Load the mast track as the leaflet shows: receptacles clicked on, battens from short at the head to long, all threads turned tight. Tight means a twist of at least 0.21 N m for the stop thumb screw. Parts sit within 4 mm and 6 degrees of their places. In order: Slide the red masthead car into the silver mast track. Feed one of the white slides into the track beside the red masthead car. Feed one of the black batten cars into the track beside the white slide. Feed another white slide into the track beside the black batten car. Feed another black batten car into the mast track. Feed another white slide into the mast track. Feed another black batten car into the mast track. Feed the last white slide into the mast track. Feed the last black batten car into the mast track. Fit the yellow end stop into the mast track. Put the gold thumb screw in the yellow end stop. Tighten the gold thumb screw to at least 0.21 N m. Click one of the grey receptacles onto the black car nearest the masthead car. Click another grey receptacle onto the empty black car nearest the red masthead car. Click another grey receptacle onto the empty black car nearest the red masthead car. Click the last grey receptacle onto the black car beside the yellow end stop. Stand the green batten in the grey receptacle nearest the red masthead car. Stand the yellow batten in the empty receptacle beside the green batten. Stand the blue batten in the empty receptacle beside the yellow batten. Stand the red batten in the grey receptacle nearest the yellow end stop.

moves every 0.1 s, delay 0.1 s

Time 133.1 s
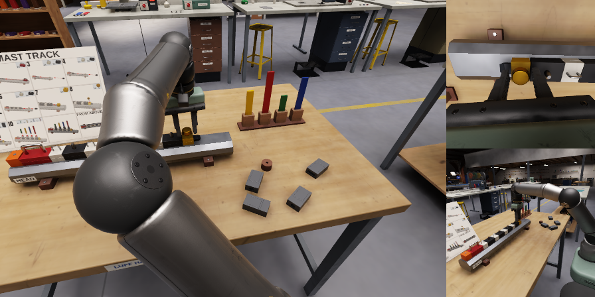C540 R475597382500600500405500470036e474547291 E490541

R500500500500488500500
R500500500500476500500
R500500500500463500500e510493501
R500500500500453500500
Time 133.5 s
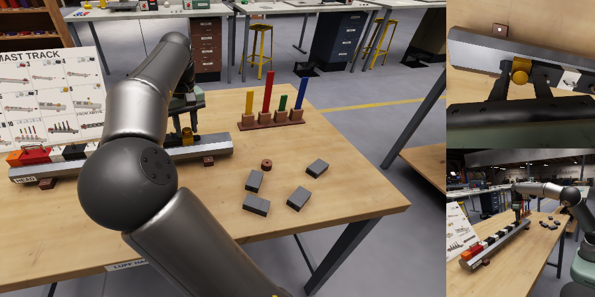C540 R475597382500600500416500446036e476545291 E490541

R500500500500447500500
R501499500500446500500
R500500500500446500500
R499500500500445500500e514491502
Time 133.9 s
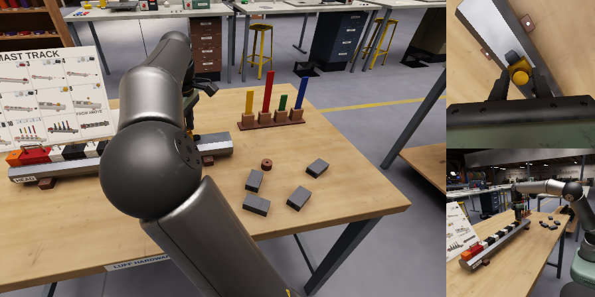C540 R475596382500600500480500402036e483540292 E490541

R500500500500446500500
R500500500500447500500
R501499500500447500500
R500500500500446500500e512495503
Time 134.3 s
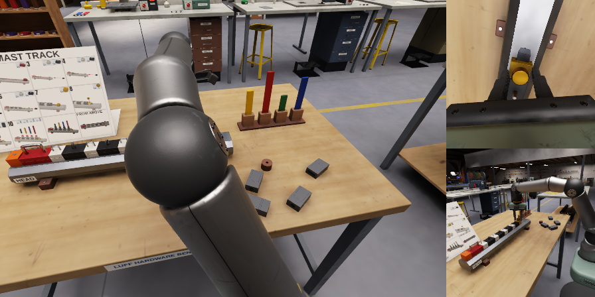C540 R475596382500600500566500425036e492536293 E490541

R500500500500446500500
R500500500500447500500
R500500500500447500500
R500500500500446500500
